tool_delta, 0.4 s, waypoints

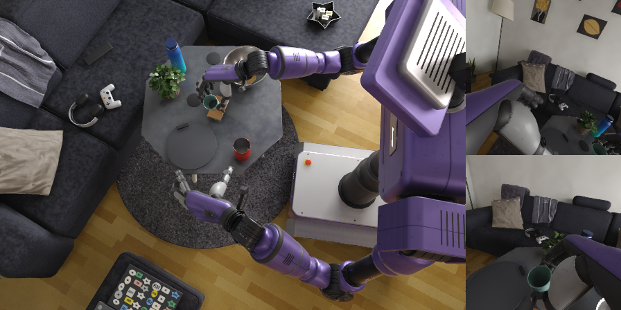R -187 1610 806, -27 89 -36, -87 -7 49, 60, tips 26 38 218, 37 124 220, 7 125 219, -21 118 213, -48 122 191. L -185 1384 384, -7 58 81, 100 -2 10, 168, tips 26 18 216, 37 -182 218, 7 -183 219, -22 -184 213, -49 -181 180. Camera 2266, -5 95 31, 100 5 0

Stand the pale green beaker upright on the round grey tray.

R570502600504530503485t501514498i499491498m500496499l500500500 L500500500500500500500
